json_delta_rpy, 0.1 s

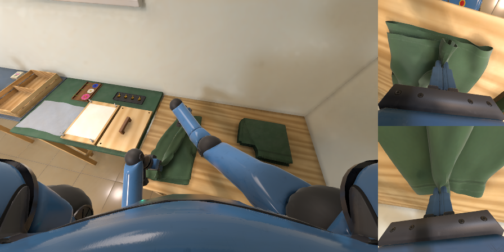R 657 6 868, 31 -29 -91, 13 96 -26, 4. L 300 165 872, 6 -28 -96, 13 95 -27, 4. Base. Head 0 57. Camera 100 0 1624, 54 0 -84, 0 -100 0

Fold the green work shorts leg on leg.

{"right": {"position": {"x": -2.2, "y": -10.3, "z": 6.0}, "rotation": {"roll": 0.8, "pitch": -0.1, "yaw": 0.0}, "grip": 0.00}, "left": {"position": {"x": -2.9, "y": -14.9, "z": 8.1}, "rotation": {"roll": 0.9, "pitch": -1.6, "yaw": 0.2}, "grip": 0.06}}
